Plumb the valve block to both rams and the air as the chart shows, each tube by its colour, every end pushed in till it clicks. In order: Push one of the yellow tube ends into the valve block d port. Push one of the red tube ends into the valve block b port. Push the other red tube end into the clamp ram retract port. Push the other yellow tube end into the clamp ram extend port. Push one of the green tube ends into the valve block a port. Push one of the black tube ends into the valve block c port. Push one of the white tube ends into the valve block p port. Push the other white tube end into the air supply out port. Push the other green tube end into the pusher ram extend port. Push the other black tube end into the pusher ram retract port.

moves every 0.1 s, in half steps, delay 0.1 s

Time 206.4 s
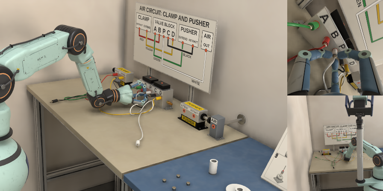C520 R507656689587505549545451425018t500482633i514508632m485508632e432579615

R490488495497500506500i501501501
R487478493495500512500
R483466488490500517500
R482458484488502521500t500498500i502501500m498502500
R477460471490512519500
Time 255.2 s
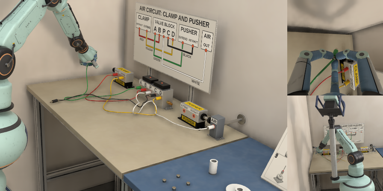C520 R437644765531569565594467492008t500487631i509506632m489505631e399541662

R503478472511536491500
R507482473509536491500
R509484471507538491500
R509488469507538489500
R511492469507536489500
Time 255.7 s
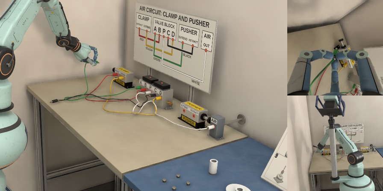C520 R439638757556560556583462458008t500487631i509505632m489505632e393537662

R512496467505536488500
R514496465505538488500
R514498463505538488500
R514500461503536488500
R514500459501536486500
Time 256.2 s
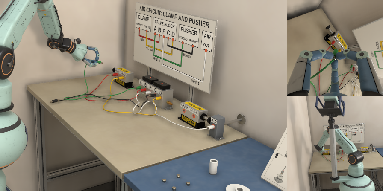C520 R444636747578551537559458431008t500487631i509505632m489505632e389539665

R515502457501538486500
R515504453501538488500i496496497
R515504451501538492500
R514504447499538494500
R514504445498540496500
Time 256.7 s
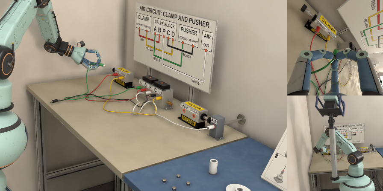C520 R448636734591541508528455415008t500487631i510505632m489505632e387545669

R514504445500540498500
R514504443500538498500
R514504439498538498500
R513504437498540498500
R513504435500540500500
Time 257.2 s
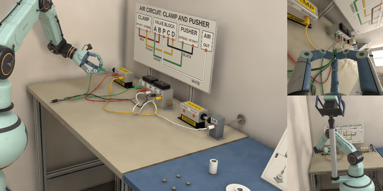C520 R452637717589539475496454411008t500487631i510505632m489505632e390549672

R513506431500538500500
R512508423498538498500t500504497i497496497m505497496
R513508415498538498500t500505497i496496496m505496496
R511508411500534500500
R512508405500530500500
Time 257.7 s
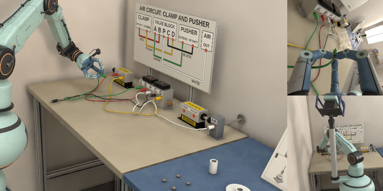C520 R455638696575537445464454419008t500487632i510504632m489505631e396551671

R510508403500524500500i496497497
R508510402500520500500
R506510404500516502500
R506508404500514502500
R508510402502512502500
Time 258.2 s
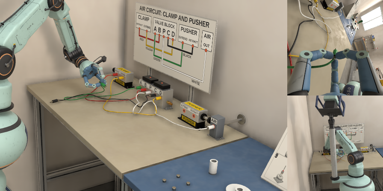C520 R458641669562538431448454428008t500487632i510504632m489505631e403546664

R511510401502512502500
R514508401502510502500
R516508405502508502500
R518508405502508502500
R522508404
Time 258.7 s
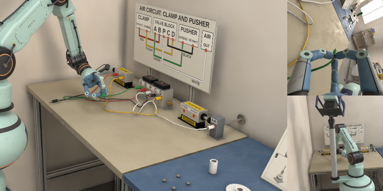C520 R461643642554540426442454433008t500487632i510504632m489505631e411539654

R528506404
R532506407t500504497i497498498
R536504409500496500500t500505496i496497497
R540504410500492500500
R545504412500486498500
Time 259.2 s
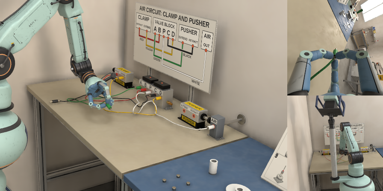C520 R469645617553541426442454433008t500487632i510504632m489505631e419536643

R553502417500480498500
R564502428500474500500
R566502443500472500500
R544500468500482500500
R515498490
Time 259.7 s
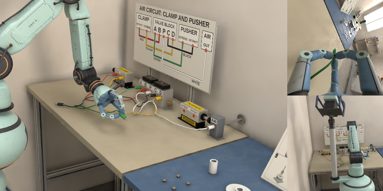C520 R485646597566541437455454423008t500487631i510504632m489505631e429534628

Rt500504497i497498498m504497497
R500500502500498498500t500503498i499499499m503498498
hold
hold
Ri498499499
